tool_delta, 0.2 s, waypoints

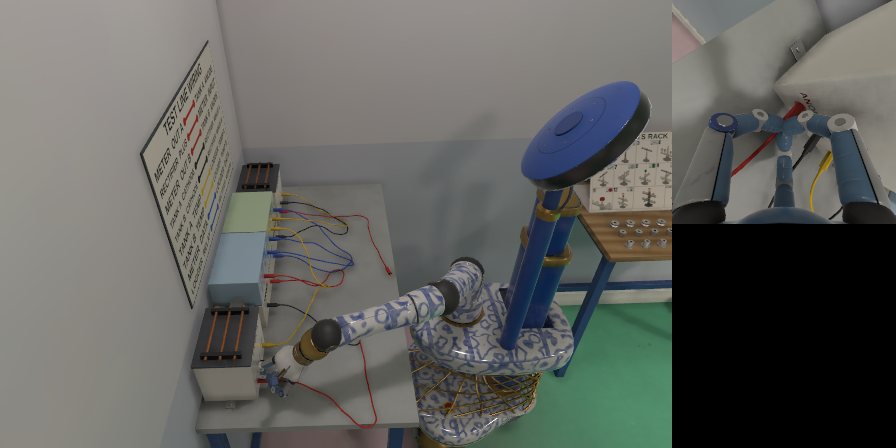R -210 1097 718, -63 77 4, -34 -32 89, 0, tips 0 -9 133, 5 3 130, -9 6 134. Base. Camera 1134, -2 63 78, 100 3 0

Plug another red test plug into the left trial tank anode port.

R499500501500499500499t500498497i504501500m501499495 B500500499
